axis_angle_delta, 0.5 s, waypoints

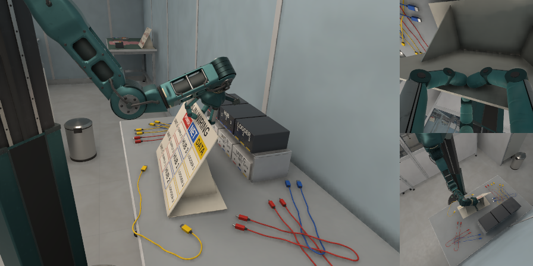R 305 364 234, -46 8 -88, 2 -99 -10, 3, tips 0 -8 136, 9 5 131, -11 6 137. Base. Camera 659 -443 596, -35 83 -42, 91 40 3

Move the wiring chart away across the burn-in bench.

position: -2.1 -1.6 1.3; rotation: 0.81 -0.49 0.32 0.3; gripper: 0.4; thumb: 0.0 1.7 -1.6; index: -1.4 -0.8 -1.2; middle: 2.5 -1.4 -2.4
base: 0.0 0.0 0.0
